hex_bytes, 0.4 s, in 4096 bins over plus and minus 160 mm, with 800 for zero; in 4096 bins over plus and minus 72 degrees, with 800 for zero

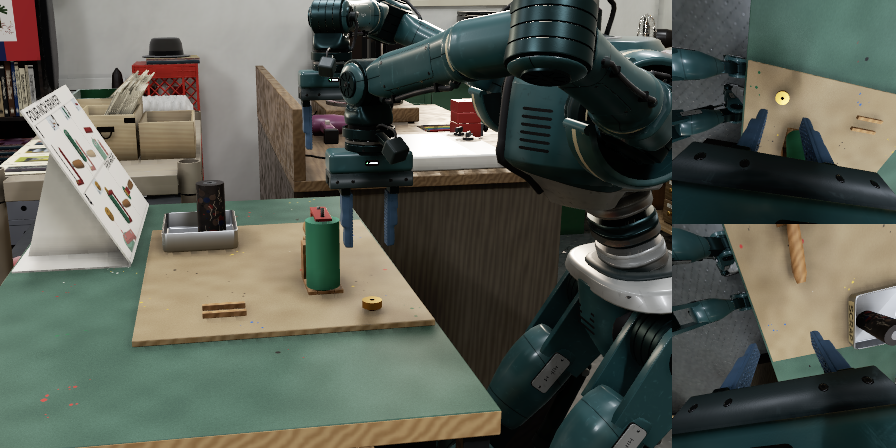R -8 235 1422, 0 100 0, -99 0 -15, 72. L 42 313 1095, 0 100 0, -99 0 -15, 46. Base. Camera 427, 0 26 97, 100 1 0

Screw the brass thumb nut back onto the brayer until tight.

80080080080080080059182B7E8AA3800800800952800800800
